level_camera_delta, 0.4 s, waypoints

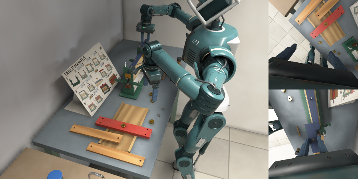R 73 685 1422, -1 100 1, -95 -1 32, 28. L 71 647 842, -1 100 0, -27 0 96, 110. Base. Camera 952, 0 61 80, 100 0 0

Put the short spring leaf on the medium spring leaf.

R464514398499501500488 L500500500
